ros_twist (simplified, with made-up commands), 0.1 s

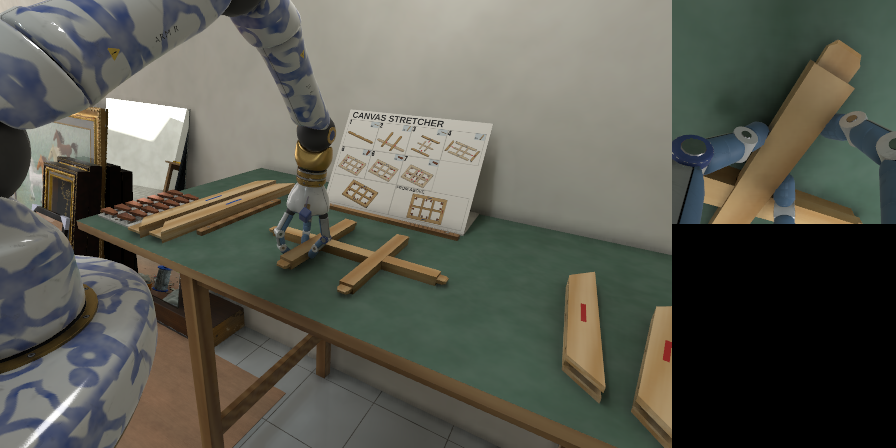R 555 -178 27, 2 10 -100, 37 92 10, 47, tips 0 -21 148, 32 19 146, -32 19 146. Base. Camera -203 -356 404, 92 13 -38, 16 -99 3

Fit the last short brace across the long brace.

twist: {linear: {x: 0.004, y: 0.006, z: -0.016}, angular: {x: -0.32, y: 0.14, z: 0.00}}
gripper: {position: 0.032}
thumb: {thumb_x: 0.000, thumb_y: 0.000, thumb_z: 0.000}
index: {index_x: 0.000, index_y: 0.000, index_z: 0.000}
middle: {middle_x: 0.000, middle_y: 0.000, middle_z: 0.000}
cmd_vel: {linear: {x: 0.000, y: 0.000}, angular: {z: 0.00}}
